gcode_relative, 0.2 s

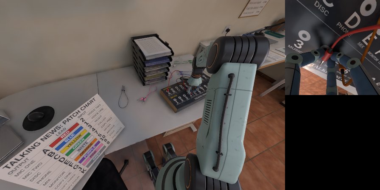R 387 -358 809, -14 -13 -98, 31 -95 8, 9, tips 0 -26 146, 4 1 148, -7 1 149. Base. Camera 53 186 1393, 58 -21 -79, -34 -94 0

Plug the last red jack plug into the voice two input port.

G91 G1 X0.1 Y-0.7 Z3.1 A0.0 B0.0 C0.0 S6.4
